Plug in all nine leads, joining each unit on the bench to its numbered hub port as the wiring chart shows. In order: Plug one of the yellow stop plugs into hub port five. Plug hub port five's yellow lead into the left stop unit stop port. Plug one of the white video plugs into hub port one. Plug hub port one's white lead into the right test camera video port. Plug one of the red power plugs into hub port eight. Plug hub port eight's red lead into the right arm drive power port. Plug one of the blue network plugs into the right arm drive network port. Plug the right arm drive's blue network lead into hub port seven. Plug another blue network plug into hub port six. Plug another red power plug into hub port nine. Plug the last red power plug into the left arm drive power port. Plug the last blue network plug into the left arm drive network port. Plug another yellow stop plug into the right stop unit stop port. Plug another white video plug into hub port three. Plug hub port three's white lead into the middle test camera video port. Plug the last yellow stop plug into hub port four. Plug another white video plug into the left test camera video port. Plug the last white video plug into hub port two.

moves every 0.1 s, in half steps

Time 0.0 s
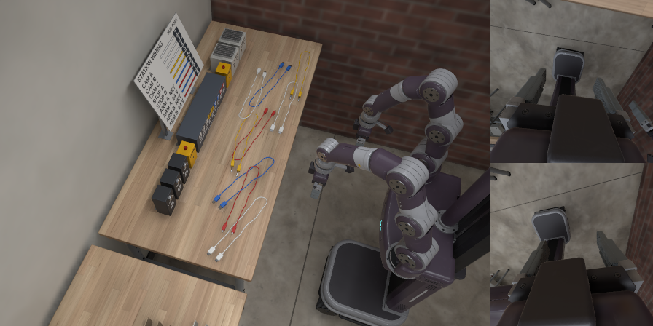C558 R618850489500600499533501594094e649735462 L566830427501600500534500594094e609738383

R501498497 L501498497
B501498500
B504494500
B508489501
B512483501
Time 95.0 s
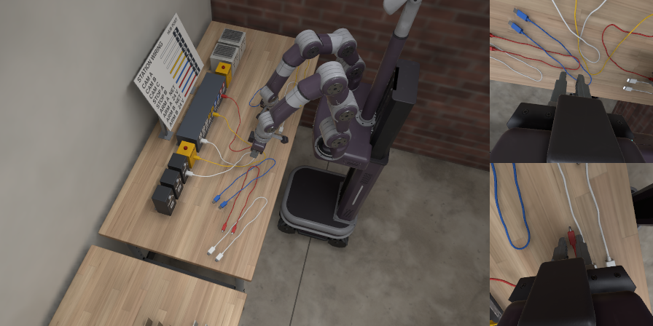C558 R534885556516594531589500454020e560772552 L508847474480598506529500596021e569741478

R503508501
R503510501
R503510501
R501510502
R501510502
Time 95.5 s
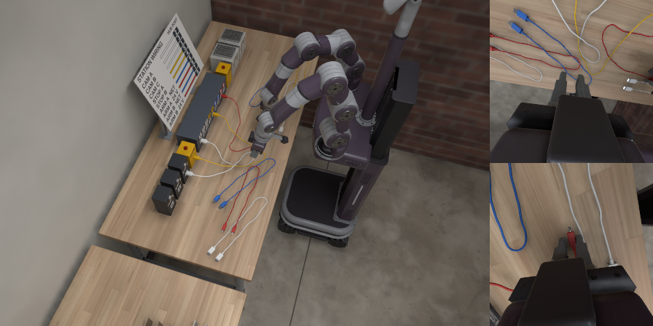C558 R534888557516594531589500454020e559774551 L508847474480598506529500596021e569741478

R503510501
R503498501
hold
hold
hold
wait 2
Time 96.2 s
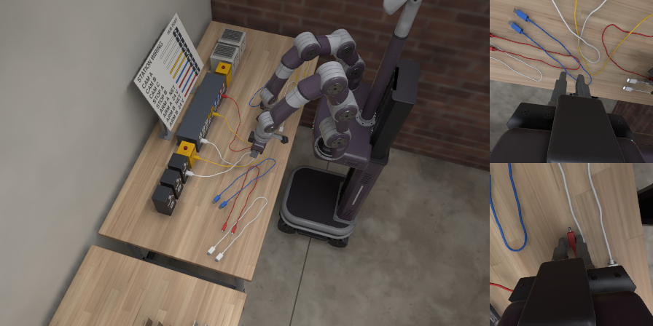C558 R534888557516594531589500454020e559774551 L508847474480598506529500596021e569741478

hold
R502498499500500500480
hold
R503498501
hold
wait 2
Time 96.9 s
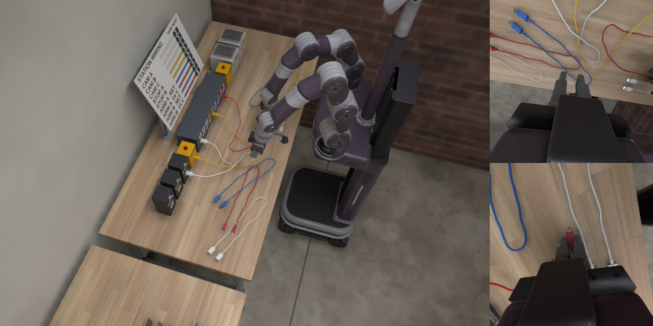C558 R534888556516594531589500454012e559774551 L508847474480598506529500596021e569741478

R503486501
R501470502
R501456508500492500500
R500444517500484500500
R496442538500476500500
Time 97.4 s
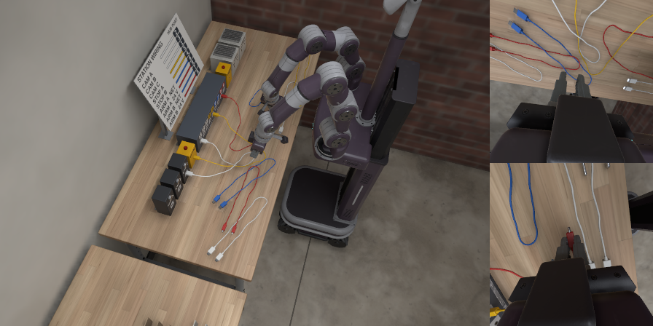C558 R533878559512594531593500462012e564767553 L508847474480598506529500596021e569741478

R491448558500470500500
R488462572502466499500
R486476579502466499500
R488486582502466499500
R488490582503466501500
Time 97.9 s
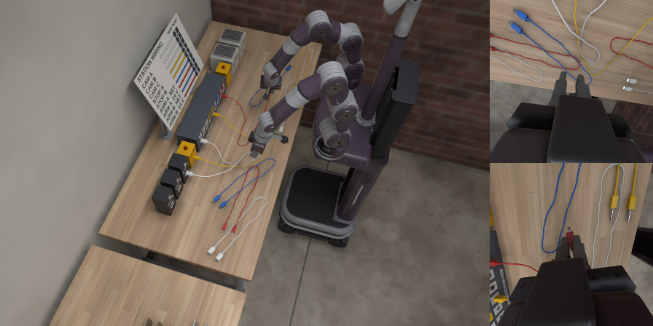C558 R530870577504594533600500490012e569759564 L508847474480598506529500596021e569741478

R486492583503466501500
R486496583502464499500
R485496581502464499500
R487496581503466501500
R488494582503466501500
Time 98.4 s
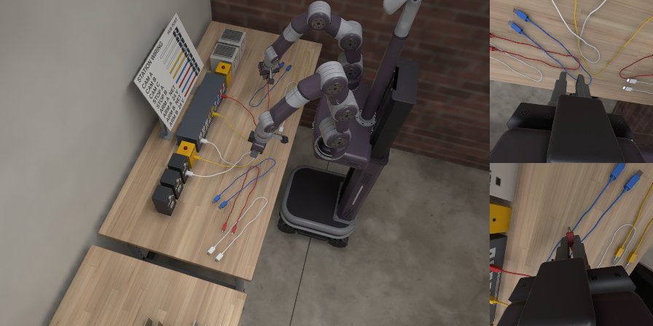C558 R525869602491595531596500527012e571758576 L508847474480598506529500596021e569741478

R487494581502466499500
R485496581502466499500
R485496581502466499500
R487494581500466500500
R487494581500464500500
